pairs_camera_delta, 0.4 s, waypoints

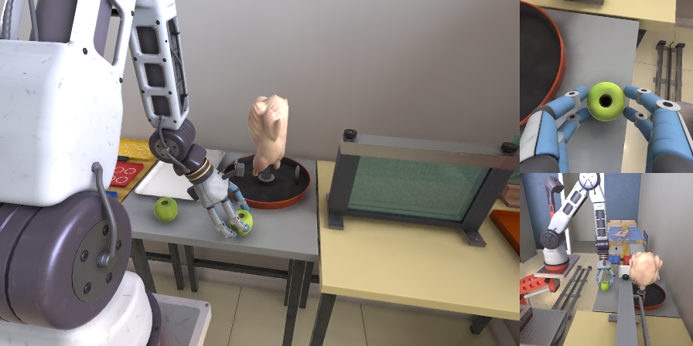R -53 113 705, 48 72 50, 5 55 -84, 50, tips 18 -33 147, 18 33 147, -18 34 147, -18 -33 147. Base. Camera 520, 3 -84 -55

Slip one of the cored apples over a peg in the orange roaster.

position x=+0 y=+0 z=+0 grip=-21 thumb thumb_x=+0 thumb_y=+8 thumb_z=-1 index index_x=+0 index_y=-12 index_z=-2 middle middle_x=+0 middle_y=-12 middle_z=-2 ring ring_x=+0 ring_y=+11 ring_z=-3 | base forward=+0 left=+0 turn_left=+0.0
